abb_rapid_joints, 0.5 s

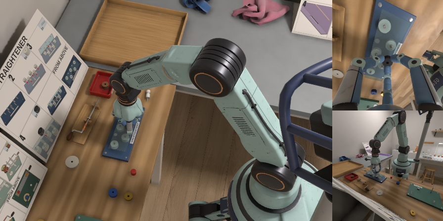R joints 30 21 108 8 43 169, 383 -234 56, 0 0 -100, -91 41 0, 18, tips 0 -17 146, 14 8 146, -16 9 146. Torso joints 209. Base. Camera 327 500 1242, -5 -55 -83, -100 2 4
MoveAbsJ [30.3,21.1,107.7,7.5,42.6,168.6], vmax, fine, tool0;
g_MoveTo 18.3;
Set_thumb [0.0,-16.9,145.5];
Set_index [14.4,7.9,145.7];
Set_middle [-15.8,8.6,146.3];
Set_torso [208.6];
Set_base [0.0,0.0,0.0];

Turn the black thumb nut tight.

MoveAbsJ [30.2,21.1,107.8,7.5,42.6,156.6], vmax, fine, tool0;
g_MoveTo 29.7;
Set_thumb [0.0,-22.9,145.7];
Set_index [19.7,10.9,146.0];
Set_middle [-20.6,10.9,146.4];
